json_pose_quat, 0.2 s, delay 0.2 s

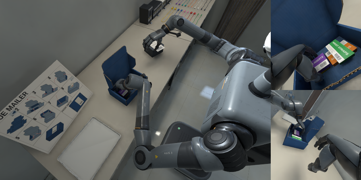R 582 -260 956, 20 31 -93, 53 76 37, 62, tips 17 8 124, 27 86 125, 6 87 125, -16 86 121. L 603 62 837, -1 0 -100, -99 11 1, 64, tips 17 -7 124, 27 -87 125, 6 -87 125, -16 -87 121. Base. Camera 270 418 1565, 31 -45 -84, -85 -52 -4
{"right": {"position": [0.582, -0.260, 0.956], "rotation": [0.052, 0.292, 0.937, 0.182], "gripper": 0.062, "thumb": [0.017, 0.008, 0.124], "index": [0.027, 0.086, 0.125], "middle": [0.006, 0.087, 0.125], "ring": [-0.016, 0.086, 0.121]}, "left": {"position": [0.603, 0.062, 0.837], "rotation": [0.004, 0.666, -0.746, -0.003], "gripper": 0.064, "thumb": [0.017, -0.007, 0.124], "index": [0.027, -0.087, 0.125], "middle": [0.006, -0.087, 0.125], "ring": [-0.016, -0.087, 0.121]}, "base": [0.000, 0.000, 0.000]}

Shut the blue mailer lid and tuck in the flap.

{"right": {"gripper": 0.063, "thumb": [0.017, 0.007, 0.124], "index": [0.027, 0.086, 0.124], "middle": [0.006, 0.086, 0.125]}, "left": {"position": [0.603, 0.059, 0.891], "rotation": [0.000, 0.666, -0.746, 0.001]}}
